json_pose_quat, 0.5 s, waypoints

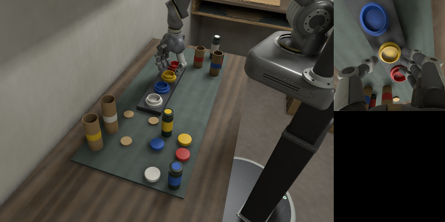R 526 89 90, 4 0 -100, 100 -6 4, 61, tips 0 -43 176, 30 40 178, 0 41 178, -30 40 178. Base. Camera -109 875 720, 47 -58 -67, -75 -67 5
{"arm": {"position": [0.526, 0.089, 0.090], "rotation": [0.013, 0.726, 0.687, 0.014], "gripper": 0.061, "thumb": [0.000, -0.043, 0.176], "index": [0.030, 0.040, 0.178], "middle": [0.000, 0.041, 0.178], "ring": [-0.030, 0.040, 0.178]}, "base": [0.000, 0.000, 0.000]}

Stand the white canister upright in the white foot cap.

{"arm": {"position": [0.515, -0.102, 0.160], "rotation": [0.004, 0.724, 0.690, 0.007], "gripper": 0.058, "thumb": [0.000, -0.042, 0.177], "middle": [0.000, 0.040, 0.178]}}
